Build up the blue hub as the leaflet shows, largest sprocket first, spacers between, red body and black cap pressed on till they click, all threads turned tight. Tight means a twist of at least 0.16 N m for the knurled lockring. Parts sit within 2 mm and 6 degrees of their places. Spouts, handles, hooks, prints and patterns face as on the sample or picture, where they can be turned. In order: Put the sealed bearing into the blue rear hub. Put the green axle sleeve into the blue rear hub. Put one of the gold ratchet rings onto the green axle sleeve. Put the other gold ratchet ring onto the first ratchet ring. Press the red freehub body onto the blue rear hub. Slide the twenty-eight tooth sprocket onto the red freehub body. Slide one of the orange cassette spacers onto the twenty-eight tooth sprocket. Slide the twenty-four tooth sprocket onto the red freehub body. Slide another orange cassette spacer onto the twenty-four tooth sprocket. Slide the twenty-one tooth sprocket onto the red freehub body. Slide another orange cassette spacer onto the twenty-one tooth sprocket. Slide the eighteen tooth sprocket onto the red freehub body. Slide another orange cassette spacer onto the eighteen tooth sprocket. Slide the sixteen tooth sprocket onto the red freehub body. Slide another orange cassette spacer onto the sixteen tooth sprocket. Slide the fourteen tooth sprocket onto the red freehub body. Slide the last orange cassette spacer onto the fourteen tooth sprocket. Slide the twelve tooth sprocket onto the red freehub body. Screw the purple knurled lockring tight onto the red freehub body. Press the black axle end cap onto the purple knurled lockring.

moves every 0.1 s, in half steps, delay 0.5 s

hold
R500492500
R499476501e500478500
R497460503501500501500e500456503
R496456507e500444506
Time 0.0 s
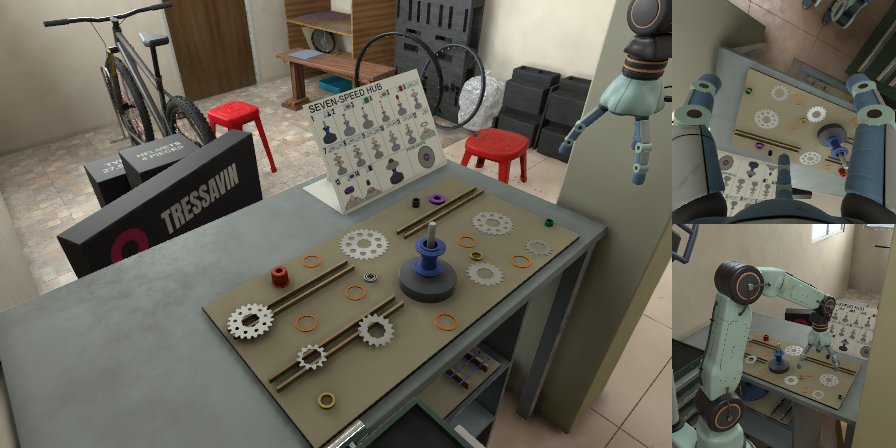C535 R630599435501600500415500448142t500418647i571541647m429541647e652500359

R499472504e499454507
R503486497499500499500e500472506
R505500491
hold
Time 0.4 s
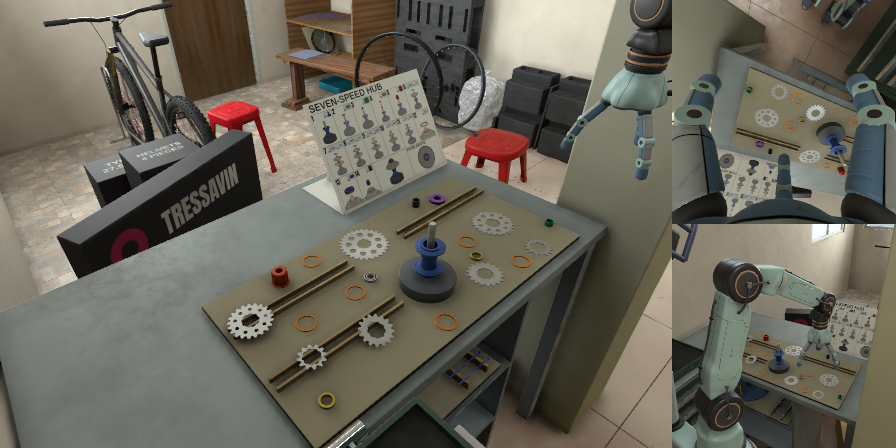C535 R630595435500600500415500448142t500418647i571541647m429541647e652499359

hold
R499496501500500500500
hold
B501501501
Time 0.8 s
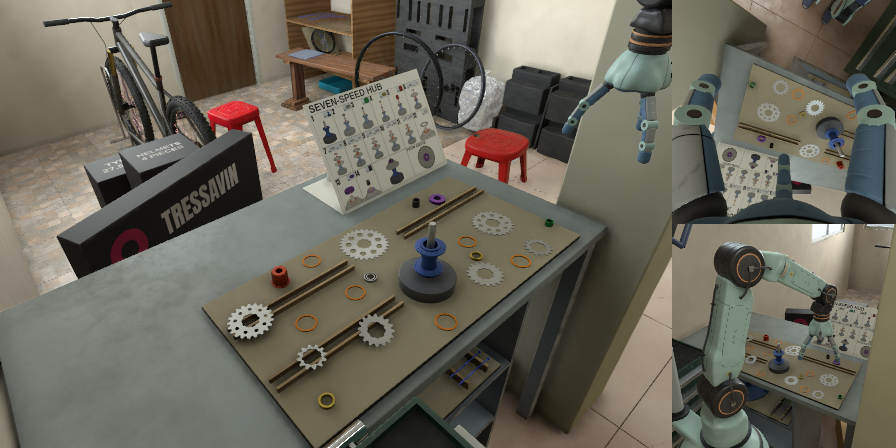C535 R630589436500600500415500448142t500418647i571541647m429541647e652489360

B504505502
B509512505
B513518508
B517524510
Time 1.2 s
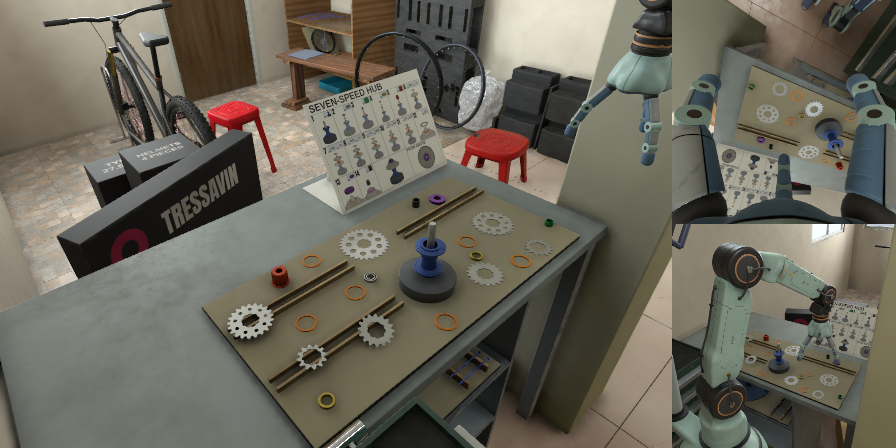C535 R630589435500600500415500448142t500418647i571541647m429541647e652489360

R497500500 B521529512
B523532514
B524534515
B525535515
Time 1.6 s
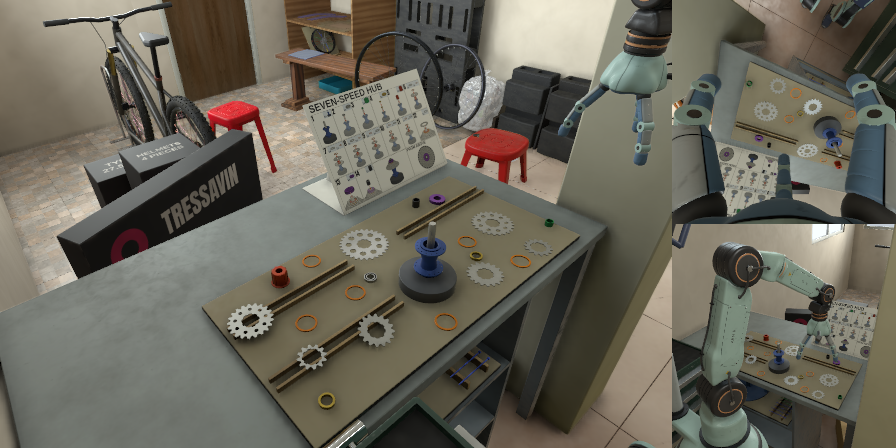C535 R626589435500600500415500447142t500418647i571541647m429541647e649489360

B525534515
B523532514
B521530513
B519526511
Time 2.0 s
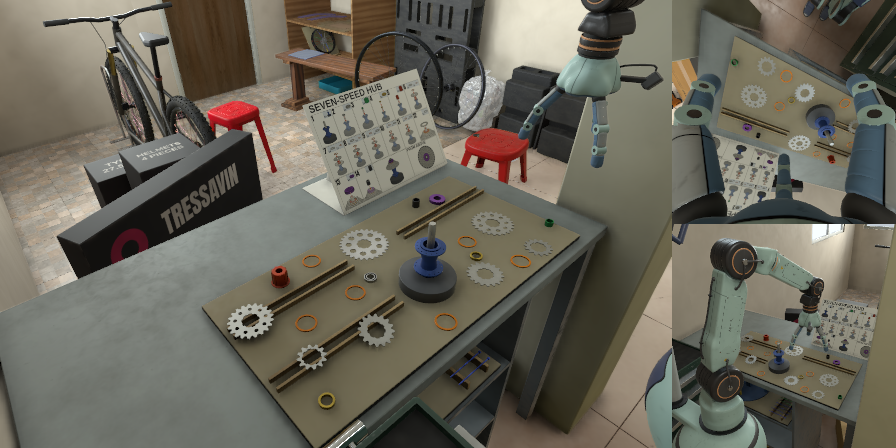C535 R608589435500600500417500444142t500418647i571541647m429541647e634489361

B515520509
B511515506
B506509504
hold
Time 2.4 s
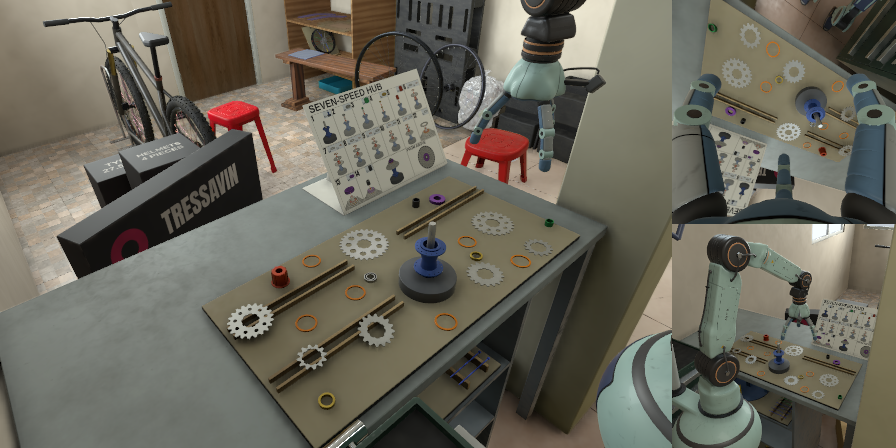C535 R583590433501600500420500440142t500418647i571541647m429541647e615489361

hold
hold
hold
hold
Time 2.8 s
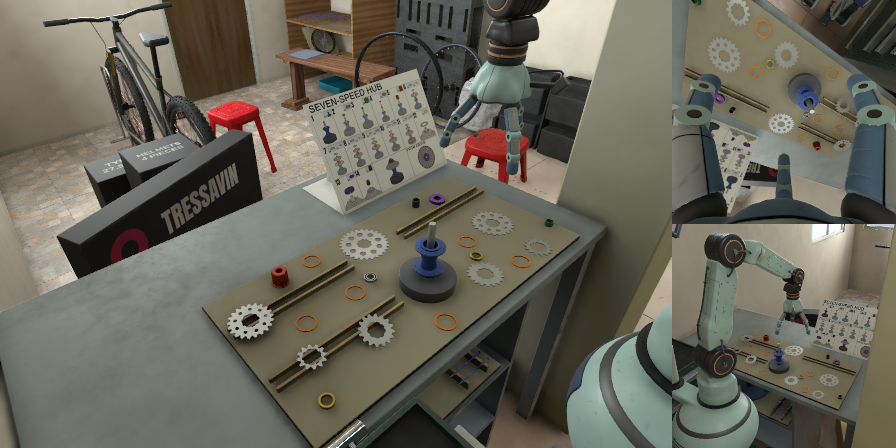C535 R570590432501600500421500438142t500418647i571541647m429541647e602489360

hold
hold
E499500
E486507
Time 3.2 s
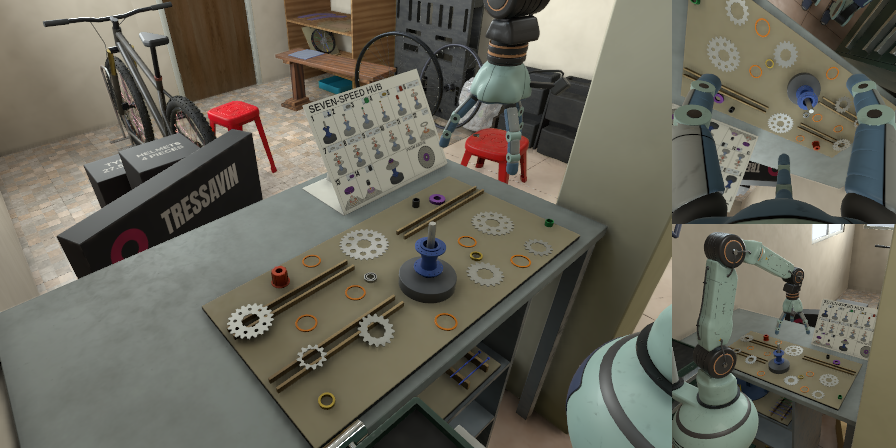C535 R571589432500600500421500438142t500418647i571541647m429541647e601489360

E458521
E424538
E398551
E388556
E399550
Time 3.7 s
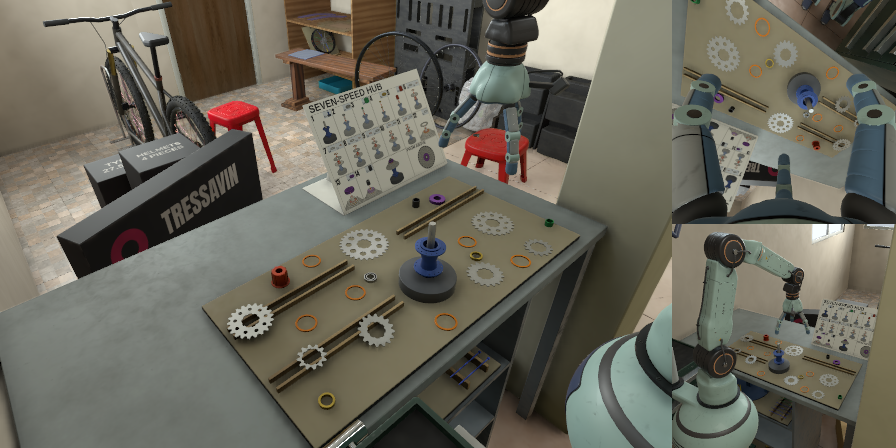C535 R570589432500600500421500438142t500418647i571541647m429541647e601489360

E429535
hold
hold
hold
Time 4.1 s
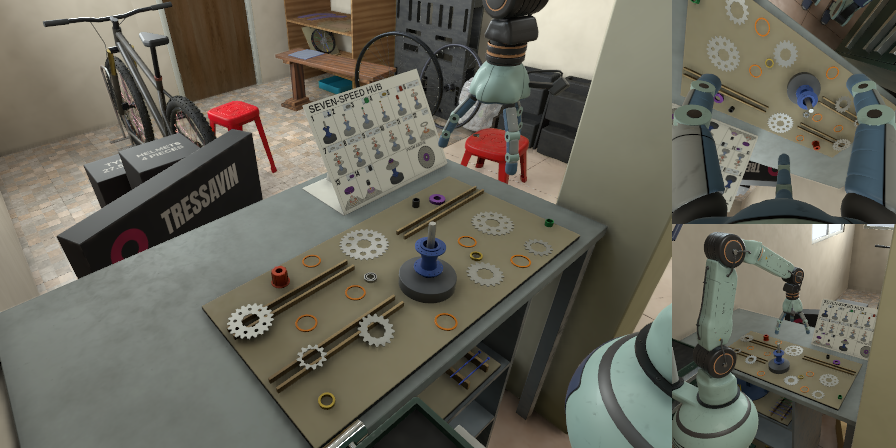C535 R570589432500600500421500438142t500418647i571541647m429541647e601489360

hold
hold
hold
hold
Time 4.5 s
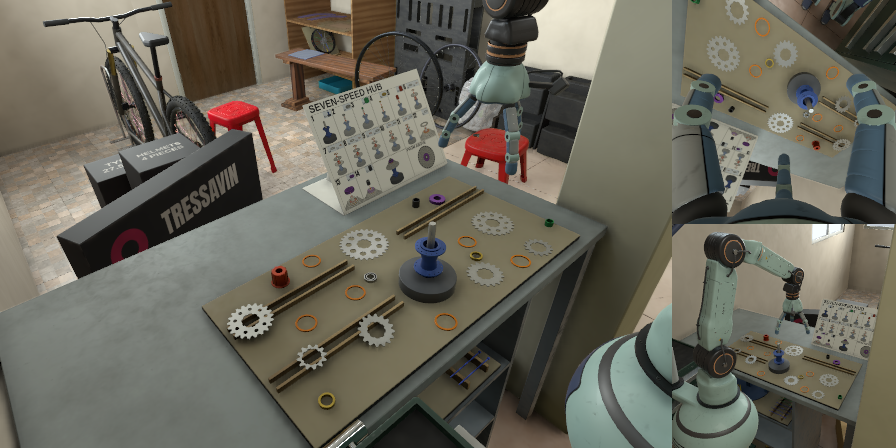C535 R570589432500600500421500438142t500418647i571541647m429541647e601489360

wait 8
Rt500501500i499500500m501500500
R498502500500502500500t500512500i490494500m510494500
R494504499500506500500
R488506499500510500500t500510499i491495499m509495499
R482510498500514500500t500507499i491495499m509495499
R476514499500520500500t500506500i490495500m510494500
R472516498500524500500t500505500i490494500m510494500
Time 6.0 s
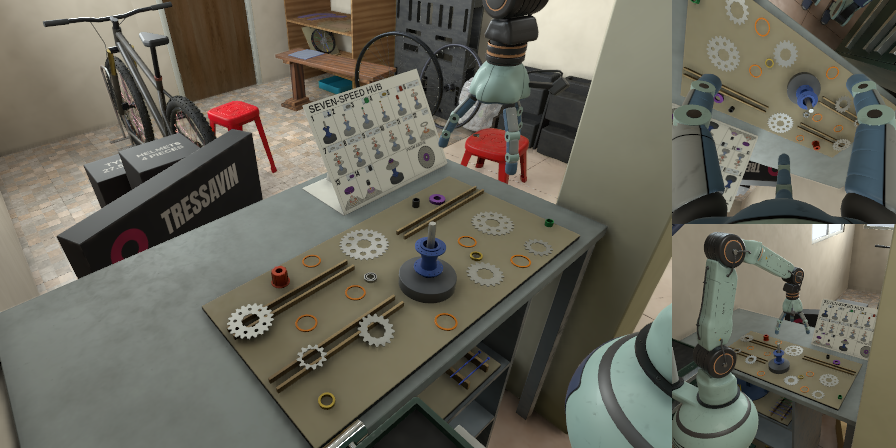C535 R570589432500600500421500438142t500419647i570540647m430540647e601489360

R470516498500526500500t500506500i489494500m511494500
R468516497500528500500t500507500i490494500m510494500
R467518499500528502500t500508500i490494499m510494499
R468518497500526502500t500509500i490494495m510494495
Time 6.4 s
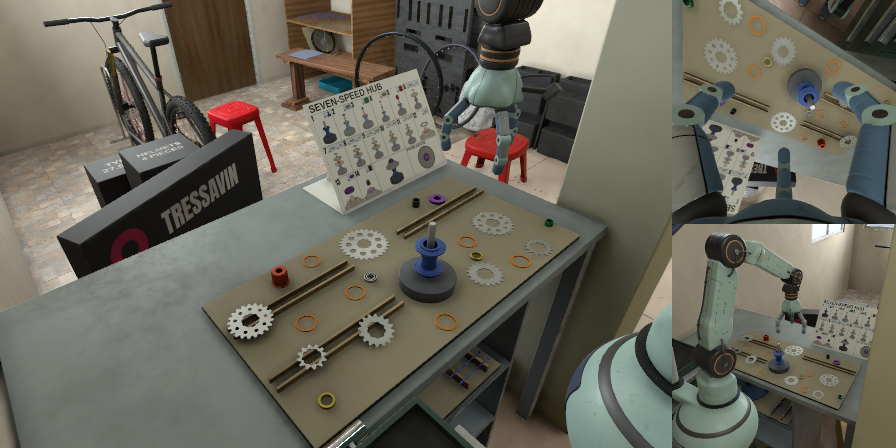C535 R568591432501600500417500444118t500433646i558533647m442533647e600490361

R470518498500528500500t500509500i490494491m510494491
R470516498500528500500t500509500i488493488m512493488
R468518497500526500500t500512495i490494491m510494491
R468518497500526502500t500512491i491494495m509495495
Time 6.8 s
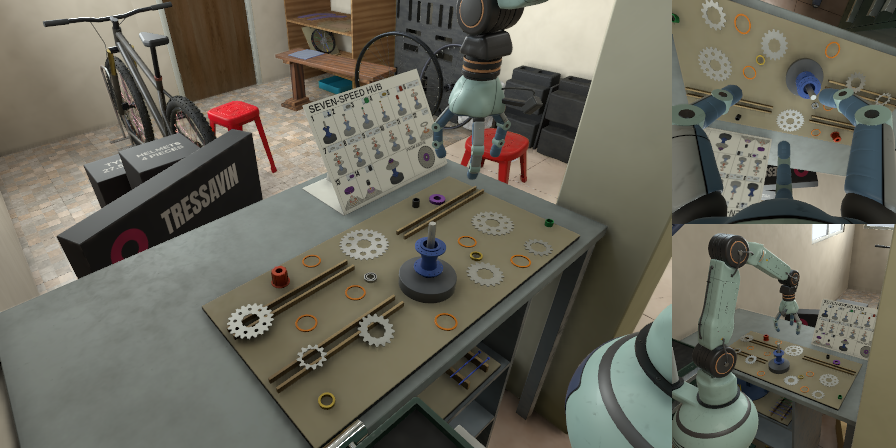C535 R560595431501600500407501464090t500442646i543525647m457525647e597491364

R468516497500528502500t500512489i498498498m502499498
R470516498500528500500t500512491i496498499m504498499
R468518497500526500500t500509495
R468518497500526500500t500507498
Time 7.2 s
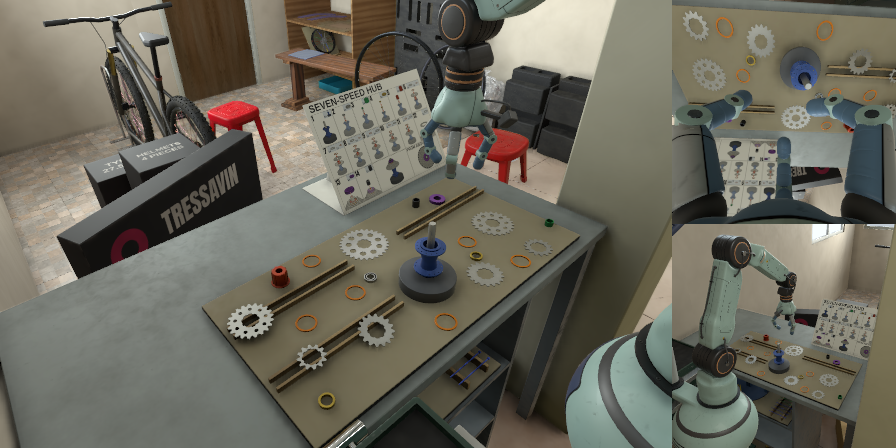C535 R554599431501600500401501484059t500453646i529517636m471516636e594493367

R468518497500528500500t500500502i497498499m503498499
R470518498500528502500t500503499i488493493m512493493
R470518498500526502500t500501499i500500501m500500501
R470518498502526500500t500502498
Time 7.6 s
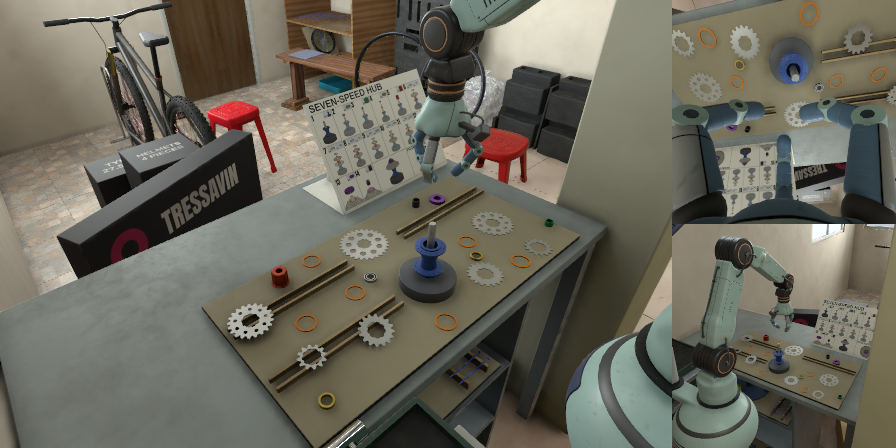C535 R547602430501600500400501502042t500468635i524513633m476514633e590495369

R472520498500528500500t500501500
R474520498500526502500i503502501m497502501
R476522499500526500500
R476524499500528500500
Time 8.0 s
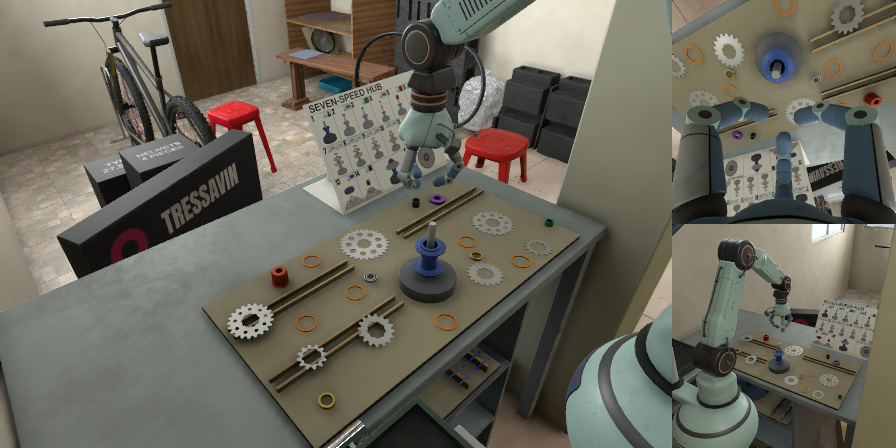C535 R541606430500600499403501523029t500473634i518510630m482510630e586497372

R472532498500526500500
R470540498500524502500
R468554497500522502500
R468566497500520500500
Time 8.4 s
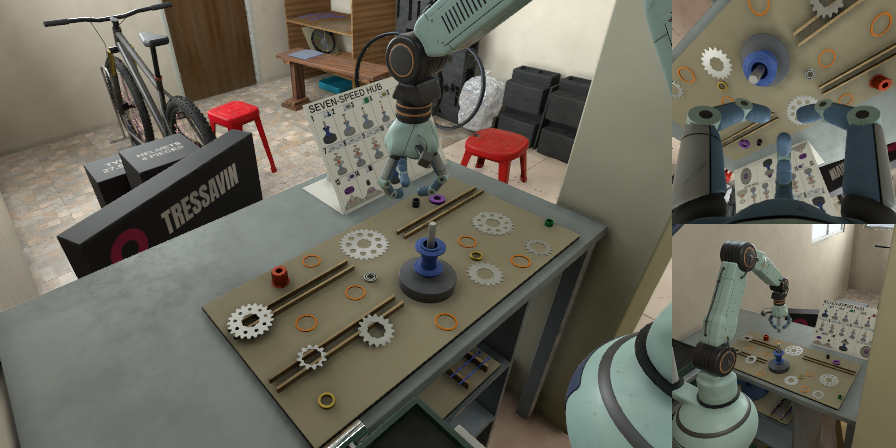C535 R534611429500600500410500544032t500476633i521512633m479512633e581500374

R470572498500518500500
R476574499502518500500
R480576498502520500500
R478576497500520502500
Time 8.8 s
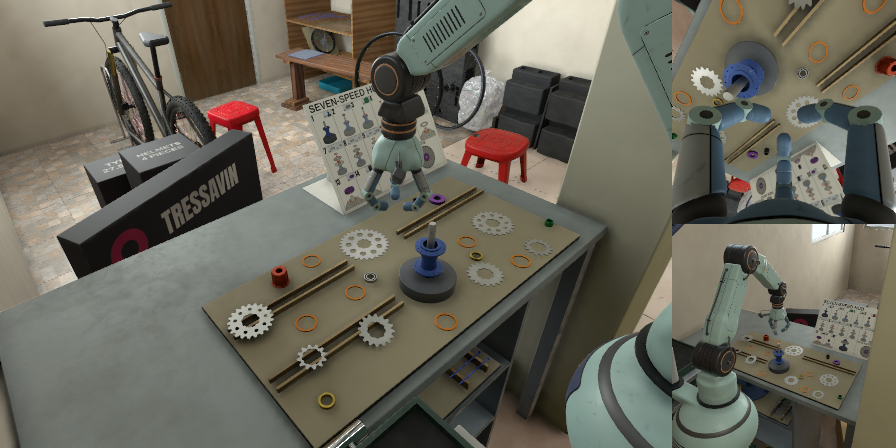C535 R527619429500600499421500561033t500476633i521512633m479512633e576504378

R480574500500518502500
R484572499502516500500
R488562499502510500500
R492550500
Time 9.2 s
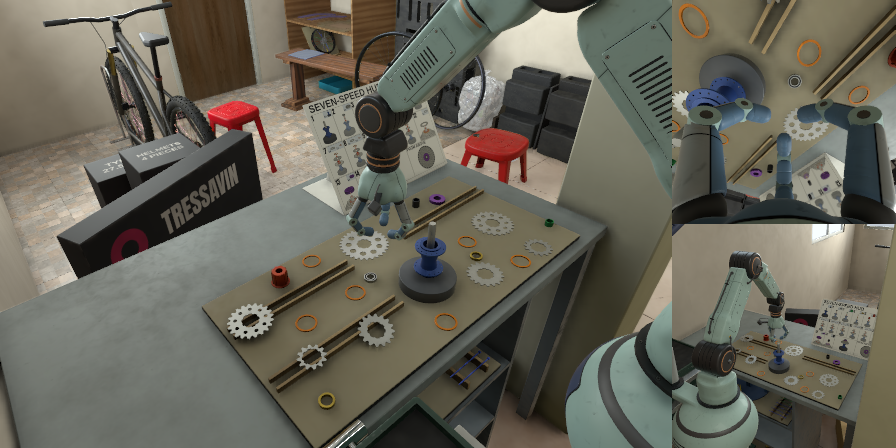C535 R521635428501600500430501572033t500476633i521512633m479512633e568512383

R498534500
R500520498
R500508500
R500504500500502500500
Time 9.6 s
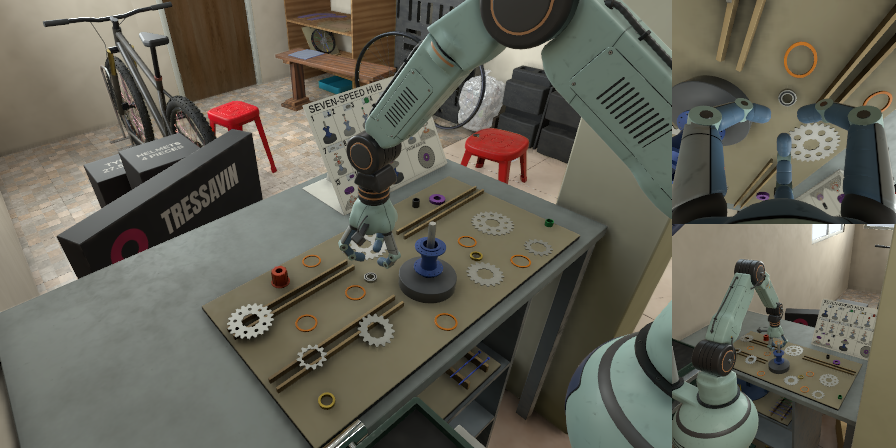C535 R517651428500600500440500580033t500476633i521512633m479512633e560522388

hold
hold
R500506500500502500500
R500514502500504500500
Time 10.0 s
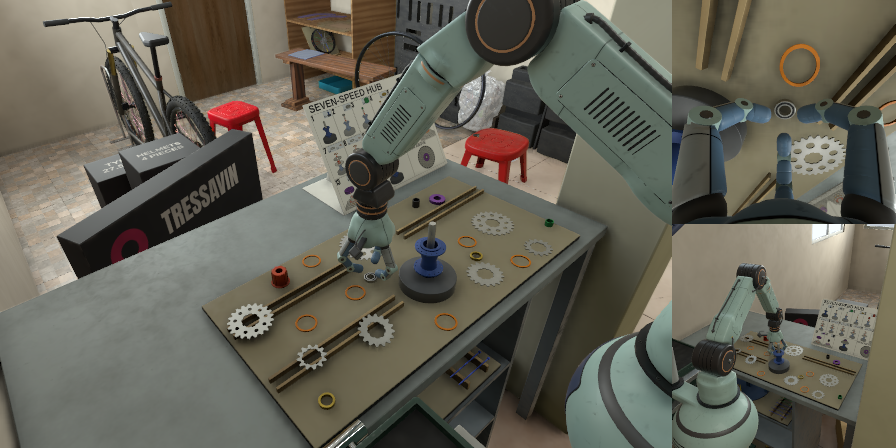C535 R517657428500600500440500580033t500476633i521512633m479512633e557527390

R499520504
R499520504500502500500
R500518500
R500514500
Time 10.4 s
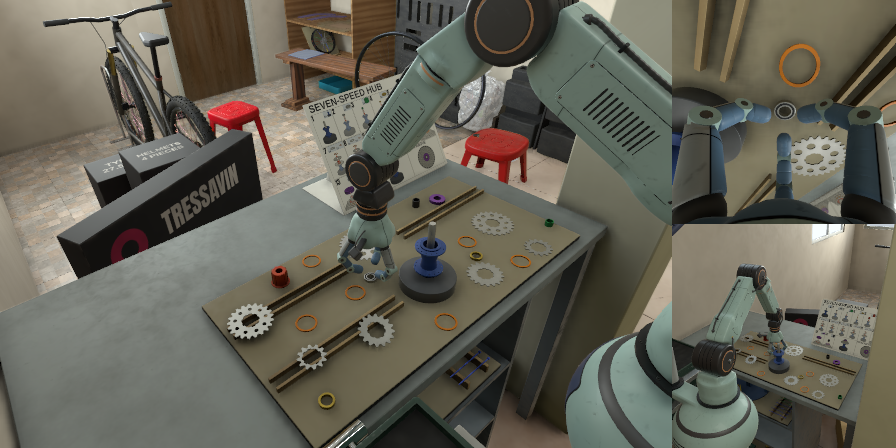C535 R517658428500600500441500581033t500476633i521512633m479512633e557527391

R498508500
hold
hold
Rt500506500i496497500m504497500
